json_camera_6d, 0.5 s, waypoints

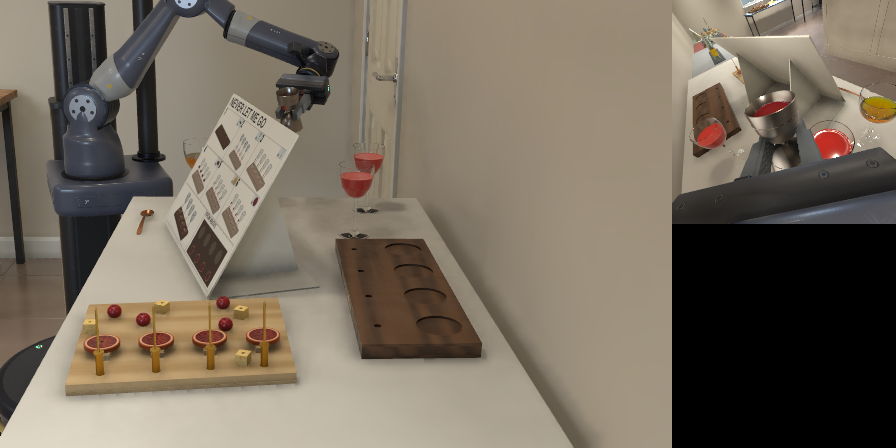R -103 -240 1758, -31 65 -69, -94 -12 31, 29. Base. Camera 1348, 3 -95 -31
{"arm": {"position": [-0.103, -0.240, 1.758], "rotation": [-0.116, -0.747, -0.654, -0.943, -0.125, 0.310], "gripper": 0.029}, "base": [0.000, 0.000, 0.000]}

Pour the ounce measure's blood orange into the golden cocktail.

{"arm": {"position": [-0.179, -0.238, 1.746], "rotation": [-0.236, -0.775, -0.587, -0.774, -0.215, 0.596], "gripper": 0.019}, "base": [0.000, 0.000, 0.000]}
